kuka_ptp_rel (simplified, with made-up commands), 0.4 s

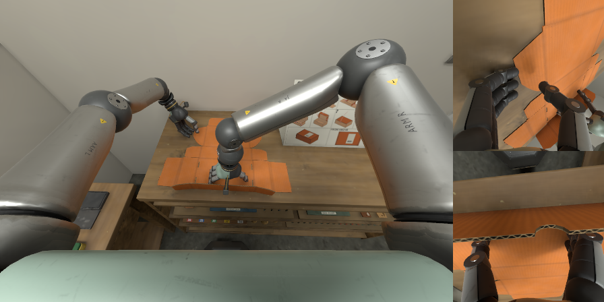R joints 104 8 -117 116 -63 -6 107, 418 -6 18, 14 2 -99, 4 100 2, 126, tips 0 -77 144, 23 75 146, 0 74 146, -23 74 146. L joints 90 11 -146 30 -28 78 -143, 684 176 29, -23 -50 -83, -30 -78 56, 34, tips 0 27 145, 23 -25 146, 0 -25 146, -23 -25 147. Torso joints 737. Base. Head 0 53. Camera 126 0 595, 60 0 -80, 0 -100 0

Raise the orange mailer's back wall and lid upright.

R: PTP_REL {A1 -0.05, A2 -0.10, A3 -0.01, A4 0.09, A5 -0.04, A6 -0.14, A7 0.18}
R: GRIP(118.2)
R: SET_thumb({thumb_x 0.0, thumb_y 0.8, thumb_z 0.8})
R: SET_index({index_x 0.0, index_y -1.3, index_z 0.7})
L: PTP_REL {A1 3.77, A2 2.82, A3 3.32, A4 7.33, A5 -5.61, A6 -5.46, A7 -5.04}
L: GRIP(35.4)
L: SET_middle({middle_x 0.0, middle_y 1.1, middle_z 0.2})
L: SET_ring({ring_x 0.0, ring_y 0.4, ring_z 1.0})
